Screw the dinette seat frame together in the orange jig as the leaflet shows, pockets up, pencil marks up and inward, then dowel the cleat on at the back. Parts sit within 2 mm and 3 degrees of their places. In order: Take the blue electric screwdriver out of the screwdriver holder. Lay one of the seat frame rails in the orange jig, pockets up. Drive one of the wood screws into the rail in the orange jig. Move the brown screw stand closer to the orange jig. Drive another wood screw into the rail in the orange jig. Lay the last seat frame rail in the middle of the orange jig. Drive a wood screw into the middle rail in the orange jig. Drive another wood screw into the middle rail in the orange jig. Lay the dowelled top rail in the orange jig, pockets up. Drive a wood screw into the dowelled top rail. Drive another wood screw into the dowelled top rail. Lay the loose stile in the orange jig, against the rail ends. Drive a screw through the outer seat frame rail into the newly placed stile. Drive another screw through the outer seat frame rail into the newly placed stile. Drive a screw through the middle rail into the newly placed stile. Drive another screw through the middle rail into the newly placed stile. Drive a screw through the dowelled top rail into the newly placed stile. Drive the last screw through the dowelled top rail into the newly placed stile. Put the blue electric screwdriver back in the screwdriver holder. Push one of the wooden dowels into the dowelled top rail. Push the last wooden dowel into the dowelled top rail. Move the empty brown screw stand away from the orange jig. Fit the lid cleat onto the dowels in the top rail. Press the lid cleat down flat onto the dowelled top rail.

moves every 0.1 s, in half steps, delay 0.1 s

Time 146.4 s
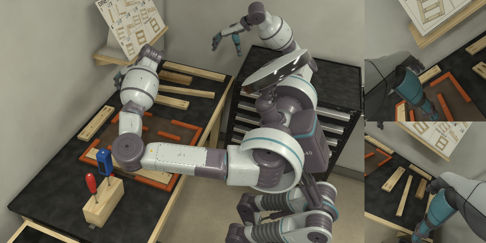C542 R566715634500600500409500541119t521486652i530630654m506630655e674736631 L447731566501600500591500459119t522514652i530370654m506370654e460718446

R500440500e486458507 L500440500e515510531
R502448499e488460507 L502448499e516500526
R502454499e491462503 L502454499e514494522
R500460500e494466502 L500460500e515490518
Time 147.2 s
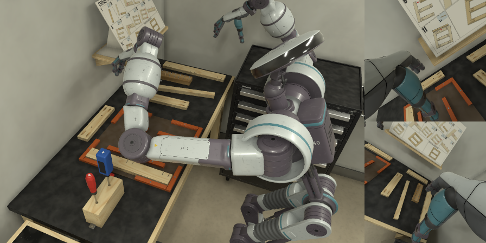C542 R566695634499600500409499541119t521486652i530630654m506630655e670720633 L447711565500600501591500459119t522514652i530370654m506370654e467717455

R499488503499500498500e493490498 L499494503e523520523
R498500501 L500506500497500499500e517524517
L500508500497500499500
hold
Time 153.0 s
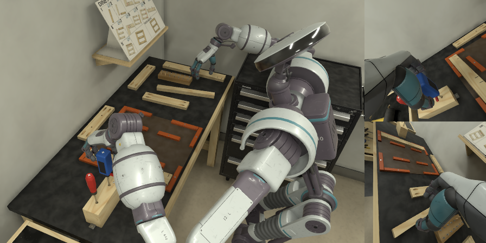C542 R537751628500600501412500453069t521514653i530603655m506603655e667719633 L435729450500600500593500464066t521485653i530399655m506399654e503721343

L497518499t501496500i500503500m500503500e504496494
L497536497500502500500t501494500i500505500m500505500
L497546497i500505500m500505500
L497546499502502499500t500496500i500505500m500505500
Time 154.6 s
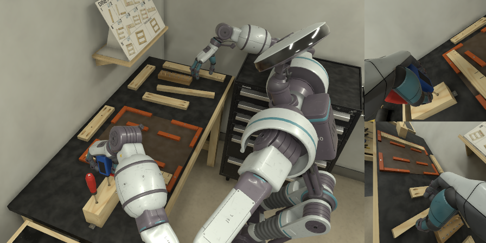C542 R537751628500600501412500453069t521514653i530603655m506603655e667720633 L434742449500600500593500463040t522472653i530412655m506413655e507722339

Lt501481496i500513497m500506498
Lt503468491i500521494m500510496
Lt503466489i500523493m500511496
Lt503466489i499524493m500513496
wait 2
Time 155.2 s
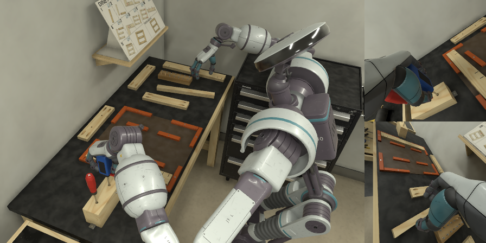C542 R537751628500600501412500453069t521514653i530603655m506603655e667720633 L434742449500600500593500463036t521470653i530414655m506413654e507722339

hold
Lt506467489
hold
hold
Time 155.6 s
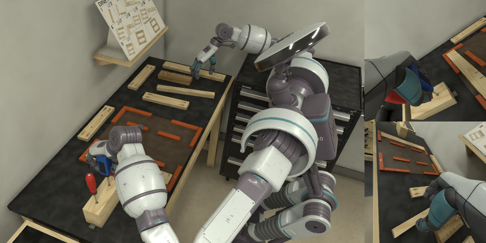C542 R537751628500600501412500453069t521514653i530603655m506603655e667720633 L434742449500600501593500463036t522470653i529414655m505414654e507721339

hold
Lt503467489m501511496
Lt501466489
hold
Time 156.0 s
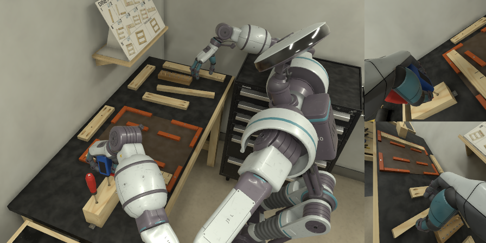C542 R537751628500600501412500453069t521514653i530603655m506603655e667720633 L434742449500600500593500463035t523470653i529414655m506414654e507722339

hold
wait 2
R499500498500498500500
R497500497
R494502496498498501500
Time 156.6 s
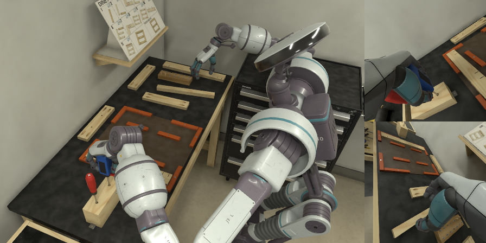C542 R537751628500600501412500452069t521514653i530603655m506603655e667720633 L434742449500600500593500463035t523470653i529414655m506414654e507722339

R494502494
R494506494498496501500e492508501
R491506493e490510502
R489506493498496501500e488508502
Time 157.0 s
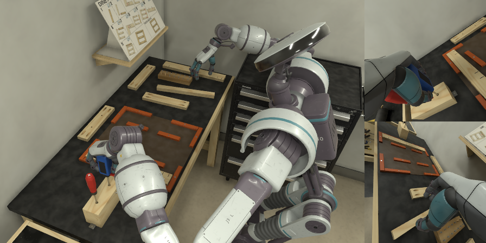C542 R536752627499600499413499451069t521514653i530603655m506603655e666721633 L434742449500600500593500463035t523470653i529414655m506414654e507722339

R488506491497494499500e486506503
R486506490498494501500e484506504
R483510489498494501500e484508504
R485510488496492501500e482508504
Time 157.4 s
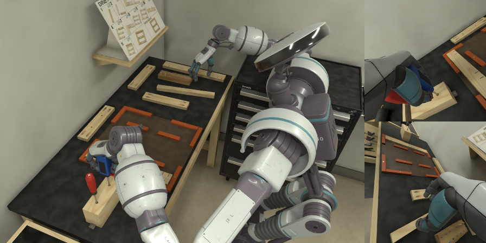C542 R534753626499600498415498447069t521514653i530603655m506603655e663722634 L434742449500600500593500463035t522470653i529414655m506414654e507722339

R481508488496492501500e482506504
R480510486496492501500e478508504
R477508485496490501500e476508504
R477510485496488501500e475506507
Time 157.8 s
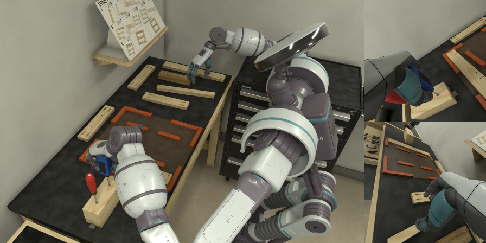C542 R530755623498600495418496442069t521514653i530603655m506603655e658724635 L434742449500600500593500463036t522470653i529414655m506414654e507721339

R477510485498488501500e475504507
R477510483498490501500e472506506
R474506482497488503500e472502506
R474510480496488501500e470504506
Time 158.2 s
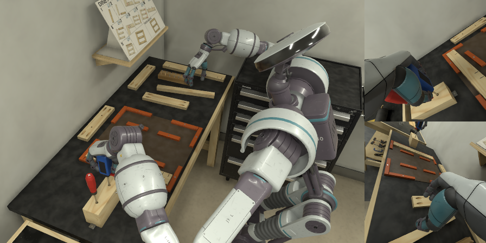C542 R525758620498600493424494436069t521514653i530603655m506603655e652725636 L434742449500600500593500463036t522470653i529414655m506414654e507721339

R472508480498488501500e469498509
R472508480498488501500e465498508
R472506482499486503500e467496508
R472504480499486503500e467492508
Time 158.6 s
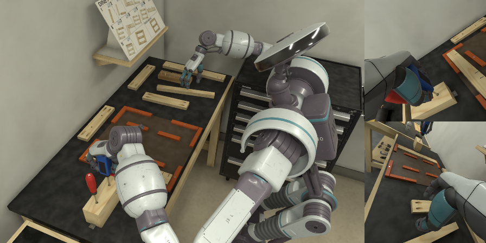C542 R520759616498600491430492429069t521514653i530603655m506603655e645724638 L434742449500600500593500463036t522470653i529414655m506414654e507722339

R472504480499486503500e467490508
R472504480499486503500e465490508
R472502482498486501500e465488508
R473502484500488500500e465486508
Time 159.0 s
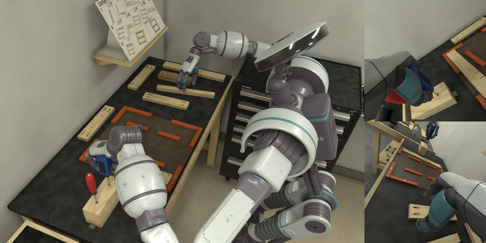C542 R514761611498599490439491421069t521514653i530603655m506603655e638722639 L434742449500600500593500463036t522470653i529414655m506414654e507722339

R473498484503488501500e467482508
R475502484503486501500e467482508
R476500487501486502500e469480507
R477500489500488500500e470480506
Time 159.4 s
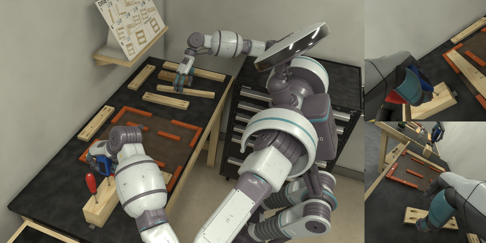C542 R509761609498600491446492416069t521514653i530603655m506603655e631719641 L434742449500600500593500463036t522470653i529414655m506414654e507722339

R478496491503488501500e470478506
R480496492504490501500e470476506
R481496494504490501500e474476505
R481496494502490499500e472476504
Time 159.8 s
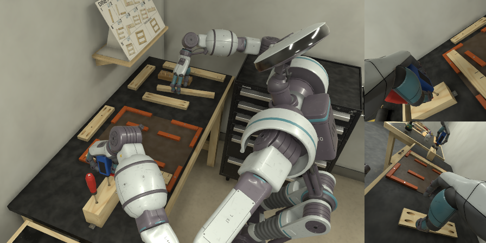C542 R505760607499600493453493412069t521514653i530603655m506603655e624714642 L434742449500600500593500463036t522470653i529414655m506414654e507722339

R483496495502490499500e472476504
R486496497504492499500e478476504
R487494500504492501500e478474504
R487494500504492501500e480474503
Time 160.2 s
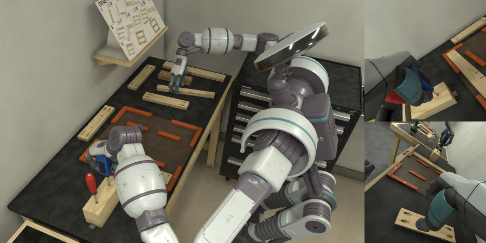C542 R502760607500600495459495409069t521514653i530603655m506603655e619709643 L434742449500600500593500463036t522470653i529414655m506414654e507721339

R488496502504494501500e486476503
R490494502502494499500e488478502
R492494503502494499500e484480502
R492494503504494499500e485482501
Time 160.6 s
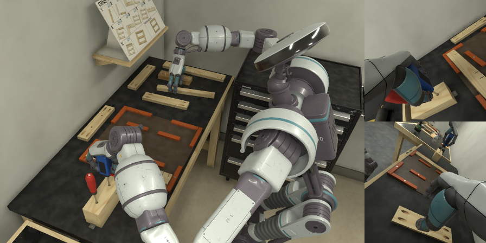C542 R500759608500600497464497407069t521514653i530603655m506603655e616704643 L434742449500600500593500463036t522470653i529414655m506414654e507722339

R492496503e492486501
R492496503503498501500e492484501
R496498501503498501500e492486501
R496494501502496499500e494488500
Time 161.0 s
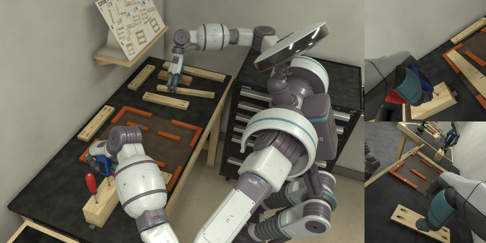C542 R498758609500600499467499406069t521514653i530603655m506603655e614701643 L434742449500600501593500463036t522470653i529414655m506414654e507721339

R498498501502498499500e494492500
R496496501e498492501
hold
hold
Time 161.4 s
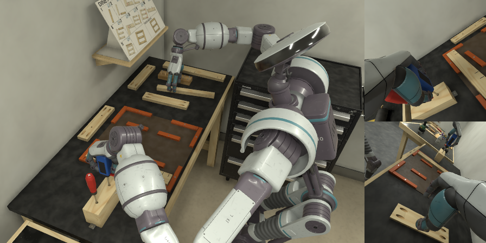C542 R498757609500600500468500405069t521514653i530603655m506603655e614699643 L434742449500600501593500463036t522470653i529414655m506414654e507721339

hold
hold
hold
R501502502
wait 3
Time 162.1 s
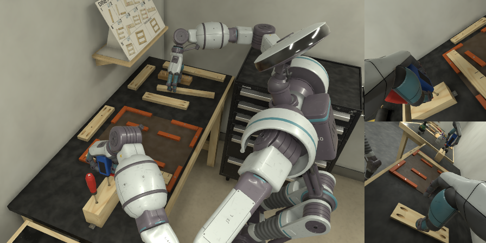C542 R498757609500600500468500405069t521514653i530603655m506603655e614699643 L434742449500600501593500463036t522470653i529414655m506414654e507721339

R481512505500498500500 L499480498
R462526512 L499454498
R445538520502498499500 L498420501
R444540522 L498398501
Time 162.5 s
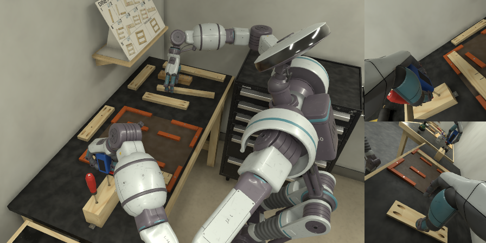C542 R490763612500600500469500405069t521514653i530603655m506603655e607702642 L434731449500600501593500463036t522470653i529414655m506414654e505720341

R455536516 L500380500
R470534511e472508493 L501380497
R483544506e479510495 L502394493500504500500
R491556503e490518495 L503416486498506501500
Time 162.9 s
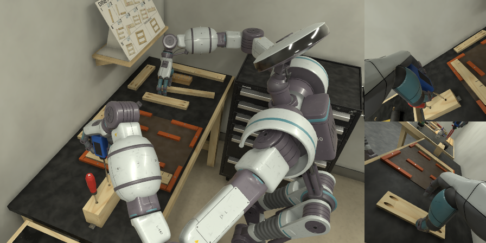C542 R484770614500600500469500405069t521514653i530603655m506603655e599705640 L434711449500600501592500461036t522470653i529414655m506414654e497717347

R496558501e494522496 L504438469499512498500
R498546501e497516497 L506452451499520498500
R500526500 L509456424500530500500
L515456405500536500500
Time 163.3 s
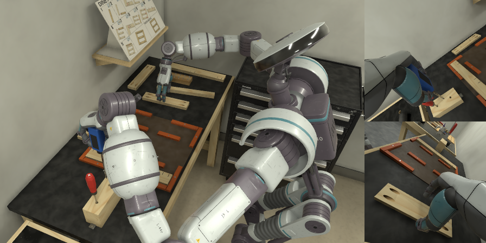C542 R483780615500600500469500405069t521514653i530603655m506603655e598708640 L435699437500600500584500446036t522470653i529414655m506414654e501711342

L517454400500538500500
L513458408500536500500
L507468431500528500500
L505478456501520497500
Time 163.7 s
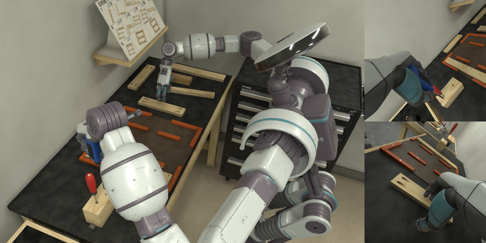C542 R484780614500600501469501405069t521514653i530603655m506603655e598708640 L438692421500600500571501429036t522470653i529414655m506414654e516699328

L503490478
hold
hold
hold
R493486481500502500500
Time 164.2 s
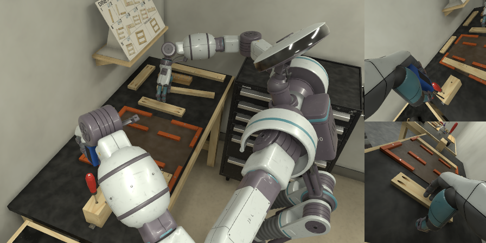C542 R484780615500600501469501405069t521514653i530603655m506603655e598708640 L438691418501600501568500426036t522470653i529414655m506414654e518697327

R487470464501504502500
R482456449501506502500
R482456445500508500500
R483468453498508501500
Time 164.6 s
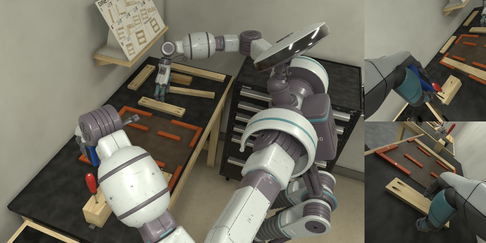C542 R480772605499600501465501406069t521514653i530603655m506603655e597706640 L438691418501600501568500427036t522470653i529414655m506414654e518697327

R488488468498506501500e491492499
R494518483e493500498
R497540491
R499552496
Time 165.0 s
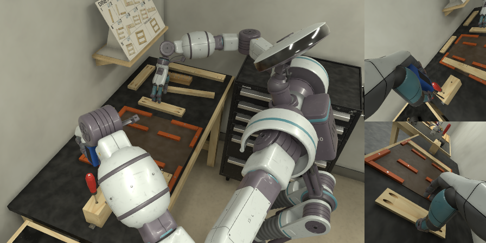C542 R479773600499600501462500407069t521514653i530603655m506603655e595707639 L438691418501600501568500427036t522470653i529414655m506414654e519697326

R497544499
R499526498500502500500
hold
hold
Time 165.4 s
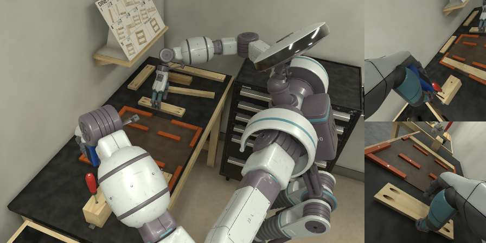C542 R478781600500600500462500408069t521514653i530603655m506603655e595710639 L438691418501600501568500427036t522470653i529414655m506414654e519697326

hold
hold
L500498500
R501500502
hold
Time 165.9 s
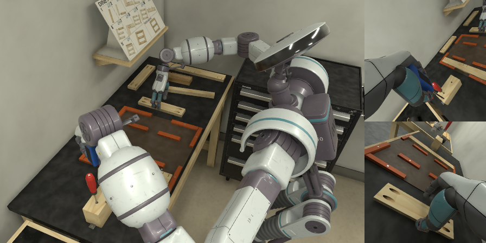C542 R478780600499600500462500408069t521514653i530603655m506603655e595710639 L438691418501600501568500427036t522470653i529414655m506414654e519697326

R501500502
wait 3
R500516500
R500532500
R500538500
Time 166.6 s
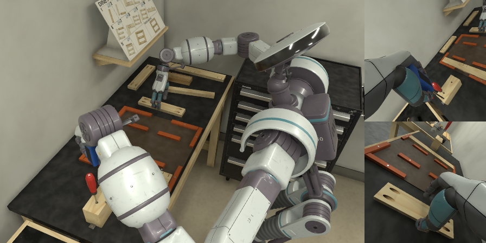C542 R478784600499600500462500408069t521514653i530603655m506603655e595711638 L438691418501600501568500427036t522470653i529414655m506414654e519697326

R500530500e497508499
R500518500e498500501 Le506494498
hold
hold
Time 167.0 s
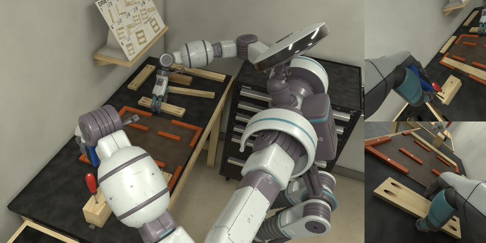C542 R478788600499600500462500408069t521514653i530603655m506603654e594712638 L438691418501600501568500427036t522470653i529414655m506414654e519696326

hold
Rt500501500i500499500m500498500
Rt500505500i500495500m500495500
hold
Rm500495500
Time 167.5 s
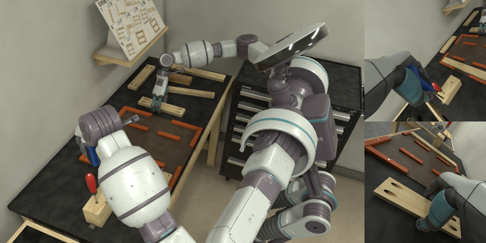C542 R478788600499600500462500408064t521516653i530601655m506600654e594712638 L438691418501600501568500427036t522470653i529414655m506414654e519696326

Rt500499500i500495500m500495500
Ri500495500m500495500
Ri500495500m500495500
Ri500494500m500495500
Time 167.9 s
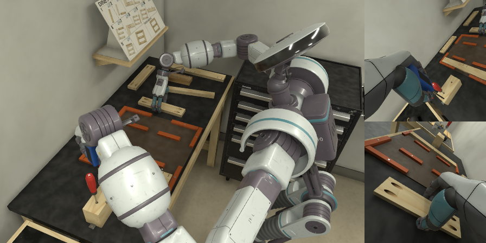C542 R478788600499600500462500408058t521516654i530595655m506594655e594712638 L438691418501600501568500427036t522470653i529414655m506414654e519696326

Ri500494500m500501500
Ri500494500
Rt500501500i500499500m500499500
Rt501515499i500491498m500494499
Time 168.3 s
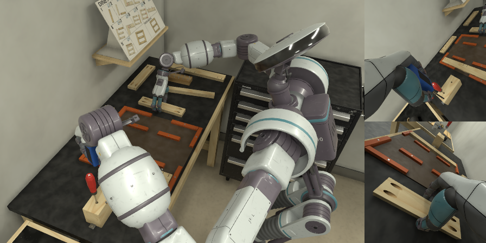C542 R478788600499600500462500408058t521515654i530591655m506594655e594712638 L438691418501600501568500427036t522470653i529414655m506414654e519696326

Rt502528496i500483496m500489498
Rt503537492i500477494m500488497
hold
Rt503537491i500475493m500486496
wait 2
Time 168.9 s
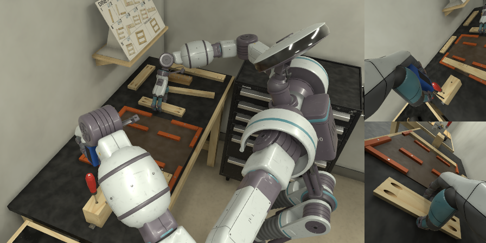C542 R478788600499600500462500408052t522518653i530590655m506591654e594712638 L438691418501600501568500427036t522470653i529414655m506414654e519696326

hold
R502478499
R502452499
R500428500
R501424497e506466506
R501434485500506500500
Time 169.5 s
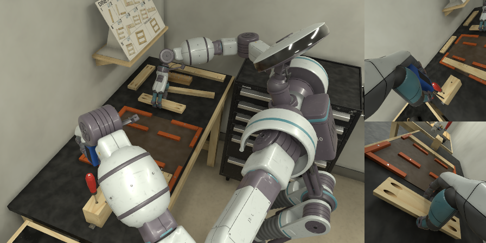C542 R478778600499600500461500408052t522518653i530590655m506591654e595707639 L438691418501600501568500427036t522470653i529414655m506414654e519696326

R502454470500514500500
R503478450499526498500
R503490431498536501500
R504500411498544501500
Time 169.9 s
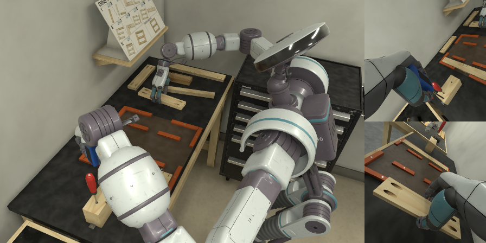C542 R479769590500600500446500416052t522518653i530590655m506591654e599704640 L438691418501600501568500427036t522470653i529414655m506414654e519696326

R506506400500550500500e512484504
R508506397500550500500e503482503
R508506399499548503500e496496499
R507508402499548503500e486510497
